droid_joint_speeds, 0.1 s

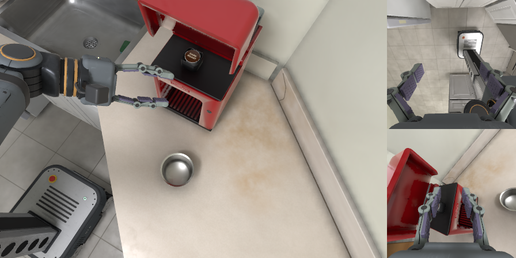R joints -7 124 125 46 -74 -23, 517 -495 1272, 55 -72 -43, -73 -17 -66, 44. L joints 25 147 121 150 -88 17, 308 302 1356, 0 0 -100, 0 -100 0, 106. Torso joints 808. Camera 328 -649 1688, 33 12 -94, 48 -88 5

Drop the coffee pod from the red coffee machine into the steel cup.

[-0.32, -0.04, -0.05, -0.73, 0.22, -0.13, 0.59, 0.00, 0.00, 0.00, 0.00, 0.00, 0.00, 0.00, 0.000]
